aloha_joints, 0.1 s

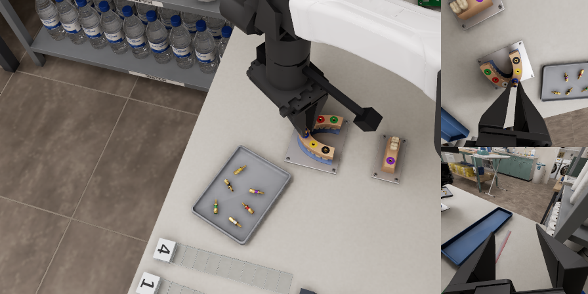R joints -57 -48 177 5 22 120, 282 -325 123, 93 28 -25, 35 -88 32, 75. L joints 38 43 62 76 90 -7, 385 56 49, 0 1 -100, 70 71 1, 13. Camera 390 449 747, 15 -44 -88, -99 -14 -9
[0.661, 0.750, 1.081, 1.320, 1.577, -0.116, 0.17, -0.994, -0.838, 3.081, 0.080, 0.376, 2.094, 1.00]

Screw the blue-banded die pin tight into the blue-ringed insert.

[0.620, 0.749, 1.085, 1.319, 1.577, 0.255, 0.17, -0.994, -0.838, 3.081, 0.080, 0.376, 2.094, 1.00]
